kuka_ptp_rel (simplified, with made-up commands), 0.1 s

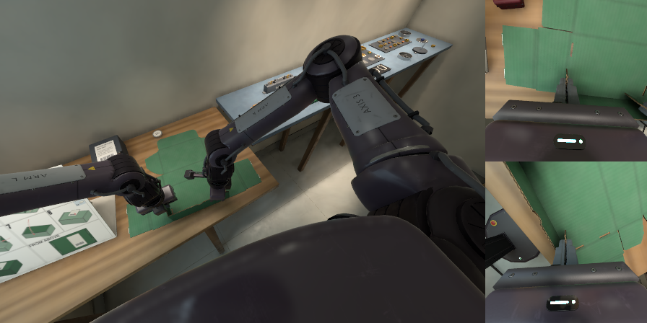R joints 95 22 -127 106 -47 -12 -81, 427 -58 64, 15 12 -98, 93 -34 10, 2. L joints 94 28 -126 105 -53 -16 -13, 455 125 63, 20 1 -98, 7 -100 0, 2. Torso joints 796. Base. Camera 121 -29 695, 52 -23 -82, -41 -91 0

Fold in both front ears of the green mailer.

R: PTP_REL {A1 -0.96, A2 0.41, A3 1.33, A4 -0.69, A5 -1.77, A6 -1.05, A7 7.29}
R: GRIP(0.5)
L: PTP_REL {A1 -0.62, A2 0.22, A3 0.70, A4 0.06, A5 0.85, A6 0.30, A7 -11.32}
L: GRIP(0.0)
